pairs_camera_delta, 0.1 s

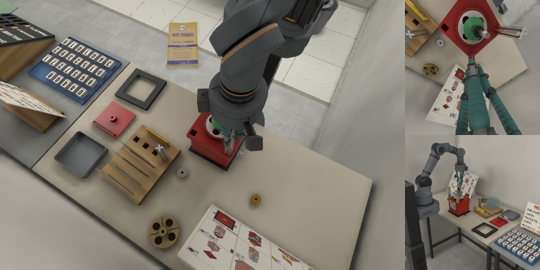R 70 4 544, 5 42 91, 52 -79 33, 21. Base. Camera 754, -1 -41 -91

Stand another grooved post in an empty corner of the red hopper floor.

position x=+3 y=+0 z=+1 rotation rx=+0.1 ry=-0.4 rz=+0.4 grip=-21 | base forward=+0 left=+0 turn_left=+0.0
